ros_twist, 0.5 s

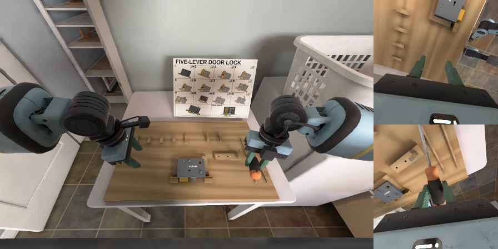R 407 -231 850, -17 6 -98, -29 -96 -1, 33. L 417 162 886, 7 -18 -98, -99 -10 -6, 50. Base. Head 0 48. Camera 204 0 1278, 67 0 -74, 0 -100 0

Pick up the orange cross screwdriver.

right_twist: {linear: {x: -0.016, y: 0.113, z: 0.086}, angular: {x: 0.29, y: 0.47, z: -0.90}}
right_gripper: {position: 0.020}
left_twist: {linear: {x: -0.029, y: -0.242, z: 0.112}, angular: {x: -0.59, y: -0.11, z: 0.24}}
left_gripper: {position: 0.050}
cmd_vel: {linear: {x: 0.000, y: 0.000}, angular: {z: 0.000}}
head: {pan: 0.00, tilt: 0.00}
